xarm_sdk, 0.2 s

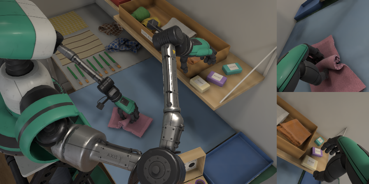R 499 -222 503, 21 -1 -98, 98 -1 21, 61, tips 15 9 124, 21 85 125, 4 85 125, -13 86 121, -28 88 109. L 373 11 18, 1 -1 -100, -57 82 -1, 20, tips 16 -35 121, 21 -68 124, 4 -72 124, -12 -71 122, -28 -73 109. Base. Camera -26 -653 1092, 38 55 -75, 83 -56 1
right.set_servo_cartesian([499.3, -222.5, 503.1, 167.9, 0.3, 89.5])
right.set_gripper_position(544)
right.move_thumb(14.7, 8.7, 124.1)
right.move_index(21.2, 85.3, 125.4)
right.move_middle(3.8, 84.9, 125.5)
right.move_ring(-12.6, 85.8, 121.2)
right.move_little(-27.6, 87.9, 109.2)
left.set_servo_cartesian([372.5, 10.6, 18.3, -179.3, 0.1, -145.1])
left.set_gripper_position(173)
left.move_thumb(16.2, -35.1, 121.3)
left.move_index(21.1, -67.6, 123.9)
left.move_middle(4.3, -71.9, 124.3)
left.move_ring(-12.5, -70.8, 121.6)
left.move_little(-27.8, -73.0, 109.1)
base.move(0.0, 0.0, 0.0)

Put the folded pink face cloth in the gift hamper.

right.set_servo_cartesian([499.4, -222.4, 503.1, 167.9, 0.3, 89.5])
right.set_gripper_position(546)
right.move_thumb(14.8, 9.2, 124.1)
right.move_index(20.5, 85.2, 125.4)
right.move_middle(4.5, 84.9, 125.5)
right.move_ring(-12.5, 85.2, 121.3)
left.set_servo_cartesian([372.1, 11.8, 16.1, -179.6, 0.0, -145.1])
left.set_gripper_position(56)
left.move_thumb(16.2, -42.1, 119.3)
left.move_index(21.1, -61.2, 123.5)
left.move_middle(4.3, -66.9, 123.3)
left.move_ring(-12.5, -65.8, 121.6)
left.move_little(-27.8, -68.0, 109.1)
base.move(-0.1, 0.0, 0.0)
